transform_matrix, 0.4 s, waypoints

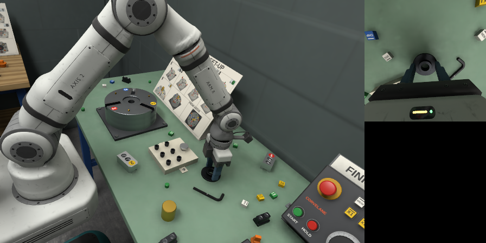R 517 -211 881, 0 0 -100, -42 -91 0, 51. Base. Camera 29 -556 1474, 55 60 -58, 79 -61 12
matrix: 0.908 -0.419 0.003 0.517 -0.419 -0.908 -0.003 -0.211 0.004 0.001 -1.000 0.881; gripper: 0.051
base: 0.000 0.000 0.000

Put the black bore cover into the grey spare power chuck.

matrix: 0.908 -0.419 0.004 0.517 -0.419 -0.908 -0.003 -0.211 0.005 0.001 -1.000 0.878; gripper: 0.010
